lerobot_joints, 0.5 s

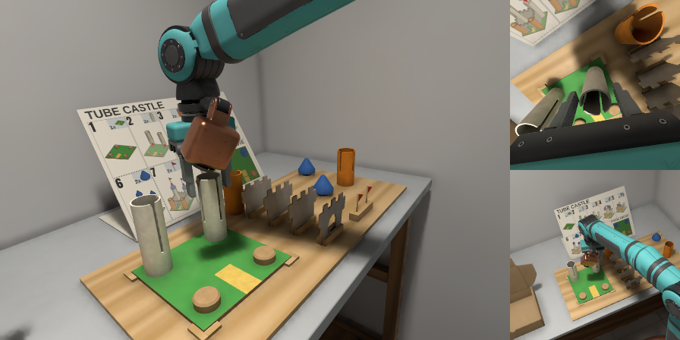R joints -3 1 107 0 72 -153, 651 34 122, 0 0 -100, -40 -92 0, 60. Camera 292 397 313, 54 -78 -32, -83 -55 -7
{"j1.pos": -3.4, "j2.pos": 0.8, "j3.pos": 107.2, "j4.pos": -0.1, "j5.pos": 72.1, "j6.pos": -153.2, "grip.pos": 55}

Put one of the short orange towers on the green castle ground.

{"j1.pos": -3.3, "j2.pos": 0.1, "j3.pos": 105.4, "j4.pos": 0.0, "j5.pos": 74.1, "j6.pos": -152.8, "grip.pos": 55}
